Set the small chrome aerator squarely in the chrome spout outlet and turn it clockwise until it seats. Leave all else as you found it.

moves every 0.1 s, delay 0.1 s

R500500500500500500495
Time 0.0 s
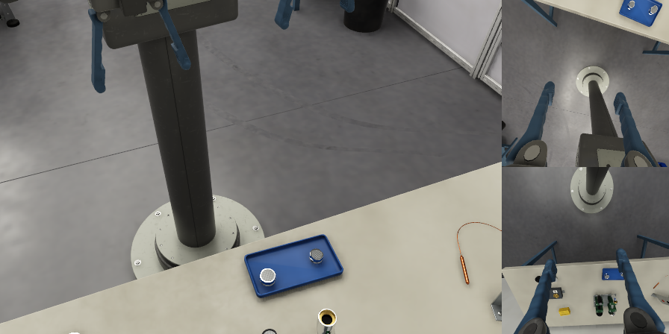C546 R457604400500600500590500544124e378559382 L530600440500600500410500455124e590567489

R504502498501503500500
R509506494503507501481
R521514488506516502500
R533522480510526504484
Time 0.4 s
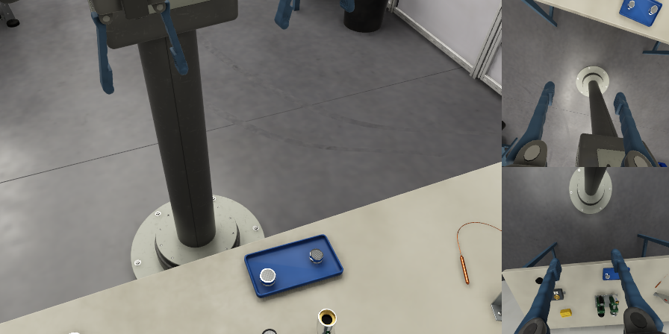C546 R459605399500600502592500540105e379560382 L530600440500600500410500455124e590567489

R545529474513535504500
R551534470515540502484
R555536468516542500500
R556537467516543498484
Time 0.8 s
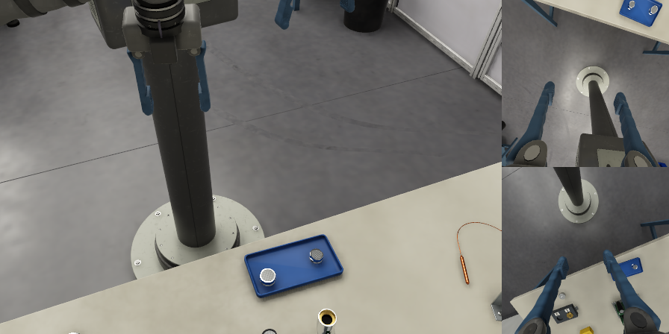C546 R473614391499599517600500504073e390566378 L530600440500600500411500455124e590567489

R558537467516543496500
R558538467515544494484e525554497
R557539467514544492500e520558500
R556541466513544490490
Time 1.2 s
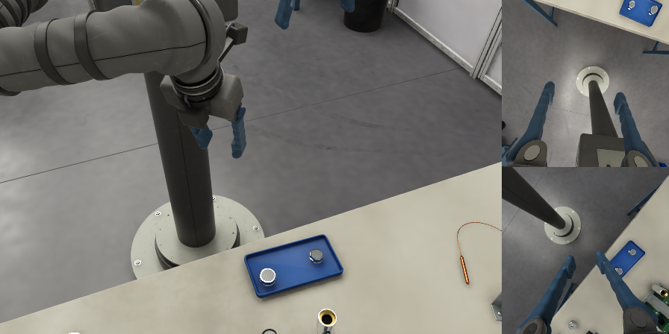C546 R491626381514594532590501457042e401581376 L530600440500600500410500455124e590567489

R555543467512544488500
R554545467511544487500
R551548468509545485500
R547552470508545484500
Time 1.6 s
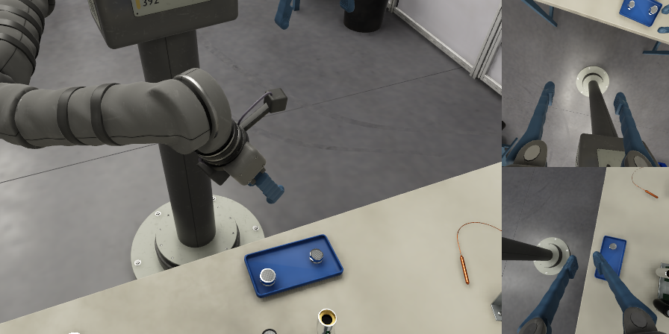C546 R507638371537587532565501424033e406600378 L530600440500600500410500455124e590567489

R541553473506543483500
R533552478504539484500e489569526
R524543483501532486500
R516532488500524490500
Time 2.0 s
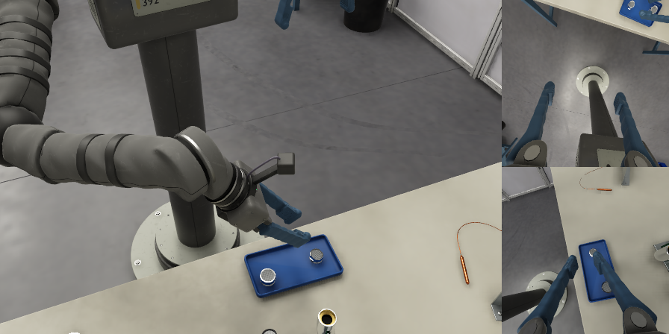C546 R522657362564576513518501402033e405621383 L530600440500600500410500455124e590567489

R509518493499515493500
hold
R502503498
hold
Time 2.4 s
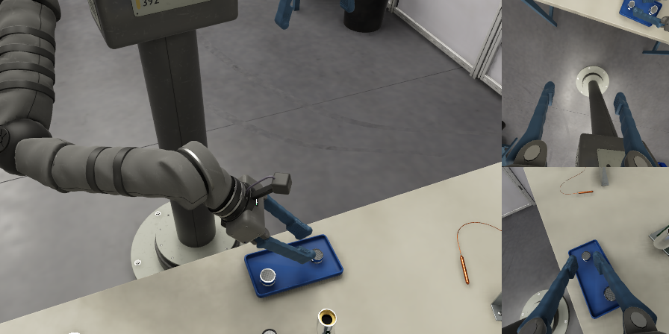C546 R525664359570571501502500400033e403632389 L530600440500600500410500455124e590567489

hold
hold
R508508501
R515515501
R519519502
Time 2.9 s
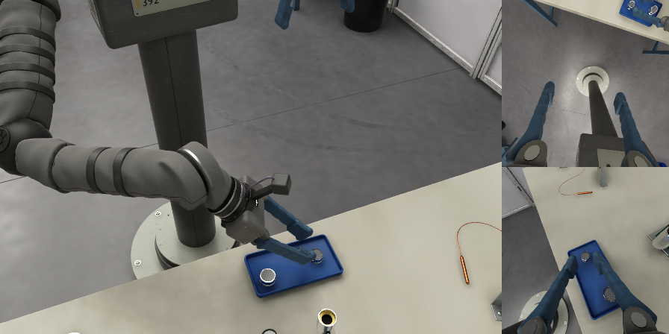C546 R525664359571571501501500400033e403632389 L530600440500600500410500455124e590567489

R516516501500500500481
R510511500
hold
hold
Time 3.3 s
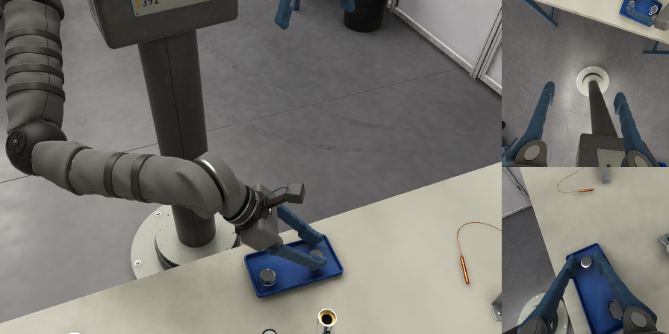C546 R531670359570571501501500400033e408634391 L530600440500600500411500455124e590567489

R501501500
hold
hold
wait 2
R501495500
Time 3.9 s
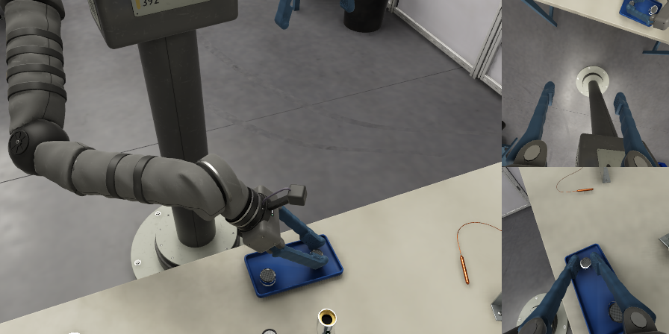C546 R531670359570571501501500400022e409634391 L530600440500600500410500455124e590567489

R500488500
R500473496500501500500
R498461492
R496449484
